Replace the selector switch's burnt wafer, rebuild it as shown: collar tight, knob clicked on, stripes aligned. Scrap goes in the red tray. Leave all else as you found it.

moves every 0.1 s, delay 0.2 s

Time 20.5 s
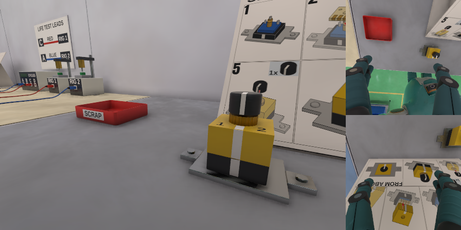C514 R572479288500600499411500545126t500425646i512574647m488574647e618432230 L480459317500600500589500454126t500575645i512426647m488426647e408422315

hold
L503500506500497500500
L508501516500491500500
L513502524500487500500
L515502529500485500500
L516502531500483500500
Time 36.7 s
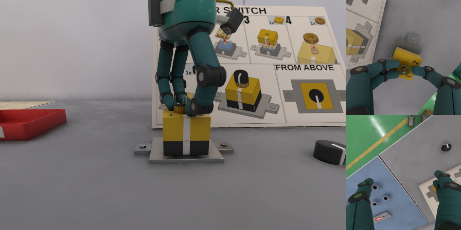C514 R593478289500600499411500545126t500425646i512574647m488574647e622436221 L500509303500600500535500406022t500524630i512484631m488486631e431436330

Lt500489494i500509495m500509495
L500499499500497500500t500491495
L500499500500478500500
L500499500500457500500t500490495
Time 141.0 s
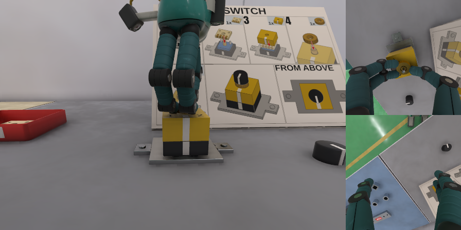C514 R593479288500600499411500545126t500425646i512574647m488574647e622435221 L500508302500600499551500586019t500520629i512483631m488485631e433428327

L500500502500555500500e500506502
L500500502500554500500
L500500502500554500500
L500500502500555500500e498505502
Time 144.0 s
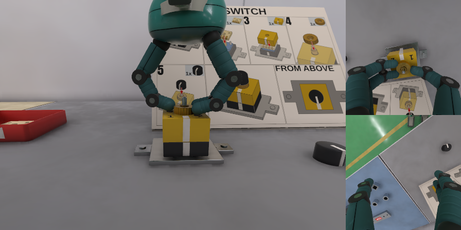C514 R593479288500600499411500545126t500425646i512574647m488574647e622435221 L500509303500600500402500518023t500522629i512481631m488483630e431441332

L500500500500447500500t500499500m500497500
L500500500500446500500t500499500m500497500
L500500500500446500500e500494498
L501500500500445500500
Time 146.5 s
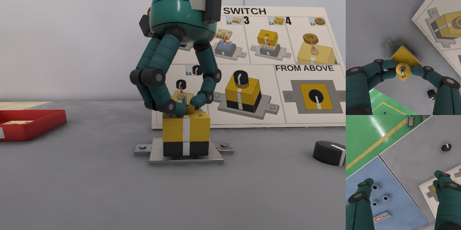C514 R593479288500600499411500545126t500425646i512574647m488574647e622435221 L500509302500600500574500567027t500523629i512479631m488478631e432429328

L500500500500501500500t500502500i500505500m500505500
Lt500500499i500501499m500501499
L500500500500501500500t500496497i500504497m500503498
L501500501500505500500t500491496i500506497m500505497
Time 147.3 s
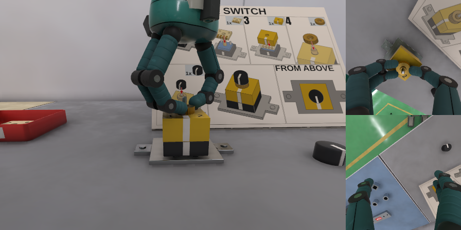C514 R593479288500600499411500545126t500425646i512574647m488574647e622435221 L500509302500600500592500539019t500519629i512483631m488483630e432430328

L500501501500552500500e499505502
L500501501500551500500
L501501501500551500500
L501501501500552500500e500505502
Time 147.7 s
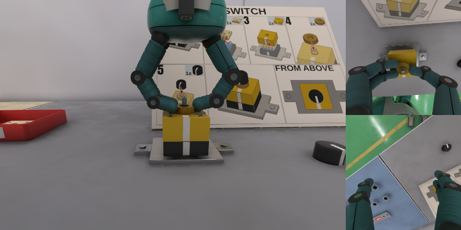C514 R593479288500600499411500545126t500425646i512574647m488574647e622435221 L500509302500600500596500472019t500519629i512483631m488483631e432432329

L501501501500552500500
L501501501500552500500
L501501501500551500500e499504502
L501501501500552499500
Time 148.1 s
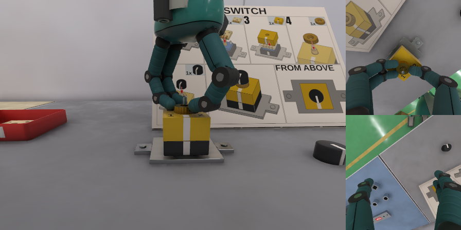C514 R593478288500600499411500545126t500425646i512574647m488574647e622435221 L500508302500600500549500413019t500519629i512483631m488483631e432435330

L501501501500552499500
L501501501500551500500e500505502
L501501501500552500500
L501501500500552500500e501503501
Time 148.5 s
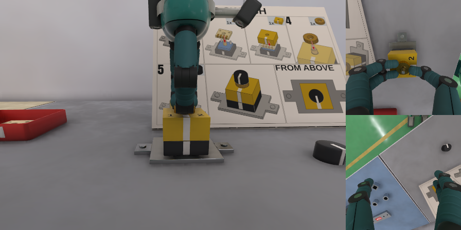C514 R593478288500600499411500545126t500425646i512574647m488574647e622435221 L500508302501600500474500403019t500519629i512483631m488484631e432437331

L501501500500551500500
L501501500500548500500
L501501500500531500500
hold
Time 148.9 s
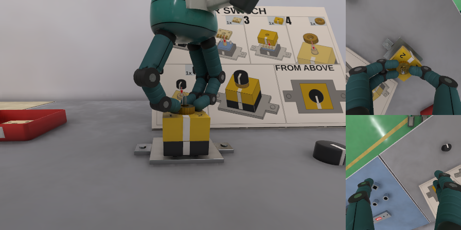C514 R593479288500600499411500545126t500425646i512574647m488574647e622435221 L500509302500600500415500448018t500519629i512483631m488484631e431439331

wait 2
Lt500495498i500505498m500503498
Lt500499500i500501500m500501500
Lt500502500i500499500m500498500
L501499499t500503500i500497500m500497500
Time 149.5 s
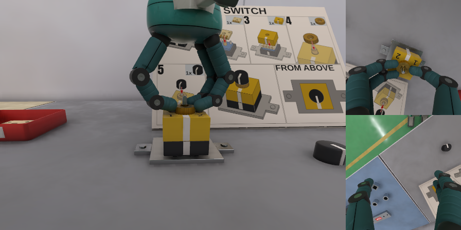C514 R593479288500600499411500545126t500425646i512574647m488574647e622435221 L500509303500600500407500464019t500519629i512483631m488485631e431440332

L501491499t500504500i500495500m500495500
L501483500500499500500t500507501i500492500m500490500
L502479500500497500500i500492500m500490500e500488496
L506480499500495500500t500504500m500493500e506487496
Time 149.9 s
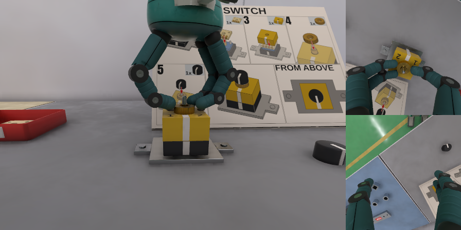C514 R593479288500600499411500545126t500425646i512574647m488574647e622435221 L500506302500600500407500464026t500523629i512479631m488481631e431438331

L515487497500492500500e516490499
L524495496500489500500e527494501
L534499496500486500500e537495501
L541499495500484500500
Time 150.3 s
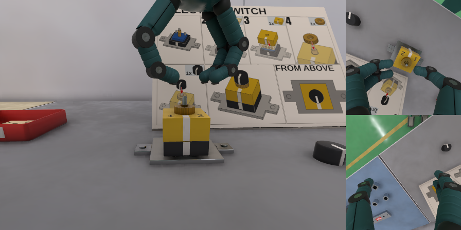C514 R593479288500600499411500545126t500425646i512574647m488574647e622435221 L505499302500600500411500455039t500528629i512473631m488473631e438434330

L544499494500483500500
L544500494500482500500
L543502494500482499500
L541504495500483499500e538499491
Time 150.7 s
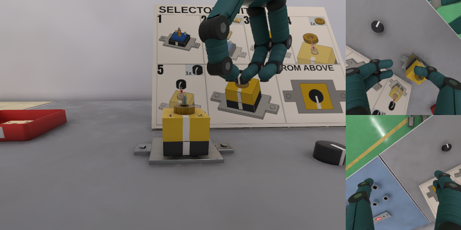C514 R593479288500600499411500545126t500425646i512574647m488574647e622435221 L523499299500600500424500435039t500529629i512472631m488472631e457433329

L536509496500485499500e534502491
L530515496500486499500e529505492
L522524497500486499500
L515529499501486500500
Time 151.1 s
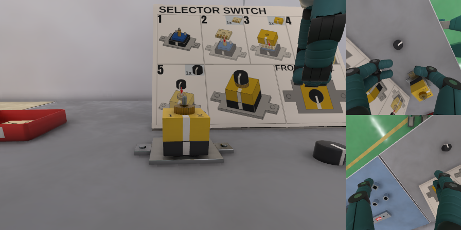C514 R593479288500600499411500545126t500425646i512574647m488574647e622435221 L539502297500600500442499418039t500529629i512472631m488472631e472434326

L508527500501489500500
L503521500500492499500
L500512500
hold
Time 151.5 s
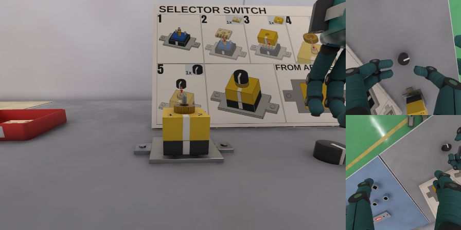C514 R593478289500600499411500545126t500425646i512574647m488574647e622435221 L545513296500600500458500409039t500529629i512472631m488472631e478439325

hold
hold
hold
L500508500
L501516500
